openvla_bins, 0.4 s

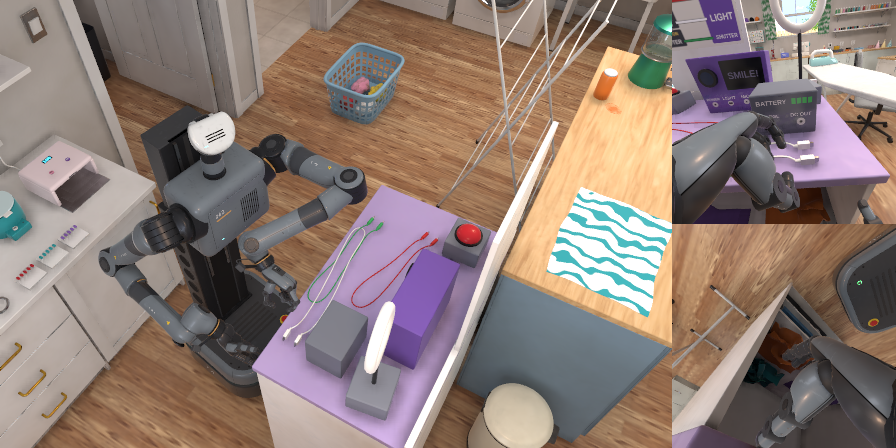R -249 413 1794, 93 31 -18, -1 52 86, 96, tips 17 -13 122, 29 106 123, 6 107 125, -18 107 121. L -164 257 1731, -4 95 32, -97 -11 23, 20, tips 18 -21 108, 26 -71 109, 6 -44 75, -13 -40 67. Base. Camera 2421, 1 -63 -78

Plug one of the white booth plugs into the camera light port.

128 128 128 128 128 128 255 128 128 128 128 128 128 128 128 128 128 128 128 130 128 125 129 143 124 54 128 128 128 128 128 128 128 128 128 128 128 128 128 128 128
